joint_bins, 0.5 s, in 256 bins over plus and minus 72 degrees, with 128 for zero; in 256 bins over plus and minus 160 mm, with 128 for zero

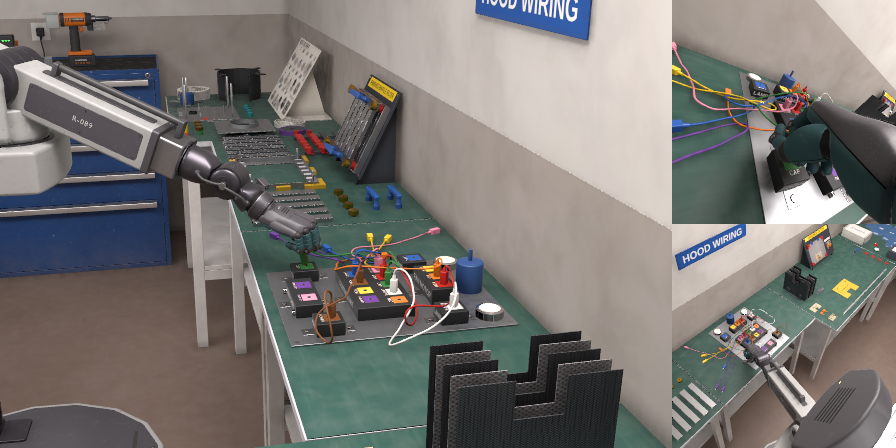R joints 21 68 34 -1 -16 15, 650 -208 42, 30 3 -95, 82 -52 24, 0, tips 36 65 102, 19 32 74, 4 30 81, -8 27 74, -19 28 64. Torso joints 698. Base. Camera 452 -1829 678, 14 93 -33, 99 -15 0

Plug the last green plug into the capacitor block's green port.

128 139 111 127 117 129 0 128 128 128 128 128 128 129 125 118 128 126 121 128 128 128 129 128 128 128
